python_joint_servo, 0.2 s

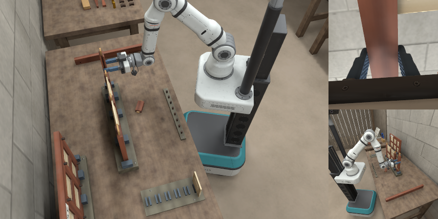R joints -8 41 130 -17 -81 3, 646 147 238, 91 42 0, -42 91 1, 44. Torso joints 551. Base. Camera 177 1111 1334, 9 -56 -82, -99 -16 0
arm.servo_j([-0.139, 0.714, 2.267, -0.298, -1.413, 0.052])
arm.gripper.move(0.044)
torso.move(0.551)
base.move(0.000, 0.000, 0.000)

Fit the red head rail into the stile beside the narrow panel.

arm.servo_j([-0.152, 0.714, 2.273, -0.286, -1.418, 0.049])
arm.gripper.move(0.034)
